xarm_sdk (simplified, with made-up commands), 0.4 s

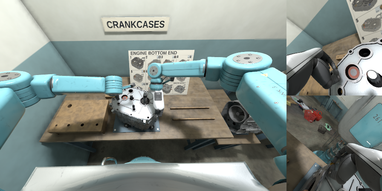R 375 -86 182, 0 0 -100, -100 1 0, 1, tips 18 34 107, 20 55 109, 6 45 63. L 477 160 184, 1 -1 -100, -78 -62 0, 0, tips 18 -33 108, 21 -45 103, 7 -43 69. Base. Camera 122 -3 654, 61 -1 -79, -2 -100 0
right.set_servo_cartesian([374.8, -86.4, 182.4, 180.0, -0.2, -90.6])
right.set_gripper_position(13)
right.move_thumb(17.7, 33.7, 106.7)
right.move_index(19.5, 55.2, 108.6)
right.move_middle(6.4, 45.1, 63.0)
left.set_servo_cartesian([477.3, 159.7, 183.8, -179.9, -0.5, -51.6])
left.set_gripper_position(0)
left.move_thumb(17.6, -33.3, 108.1)
left.move_index(20.6, -45.1, 103.2)
left.move_middle(6.8, -43.4, 68.6)
base.move(0.0, 0.0, 0.0)

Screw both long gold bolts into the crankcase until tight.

right.set_servo_cartesian([377.6, -84.7, 180.3, 180.0, 0.0, -135.5])
right.set_gripper_position(0)
right.move_thumb(20.7, 49.8, 96.7)
right.move_index(21.7, 39.0, 97.3)
right.move_middle(6.4, 45.2, 62.9)
left.set_servo_cartesian([483.9, 163.5, 181.4, -180.3, 0.0, -95.7])
left.set_gripper_position(1)
left.move_thumb(18.3, -40.5, 104.7)
left.move_index(19.7, -48.8, 106.8)
left.move_middle(6.7, -43.3, 69.3)
